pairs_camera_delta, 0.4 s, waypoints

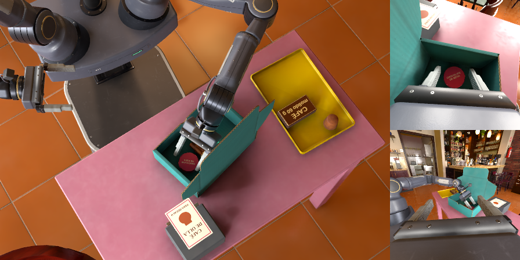R -345 -116 1663, 100 0 5, 2 91 -41, 110. L -21 88 1832, -40 78 49, -81 -55 21, 70. Base. Camera 1813, -2 -33 -94

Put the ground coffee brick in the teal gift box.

R: position x=+0 y=+0 z=+0 | L: position x=+22 y=-47 z=-52 rotation rx=+1.1 ry=+1.1 rz=+1.5 grip=+8
